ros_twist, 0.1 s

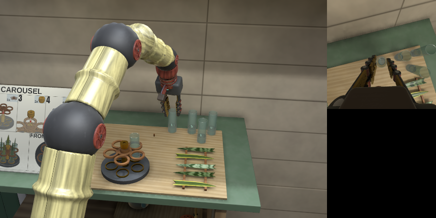R 704 -466 971, 31 -21 -93, -57 -82 0, 33. Camera -454 -66 1665, 83 -26 -49, -29 -96 1

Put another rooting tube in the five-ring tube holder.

twist: {linear: {x: 0.000, y: 0.000, z: 0.000}, angular: {x: 0.00, y: 0.00, z: 0.00}}
gripper: {position: 0.000}
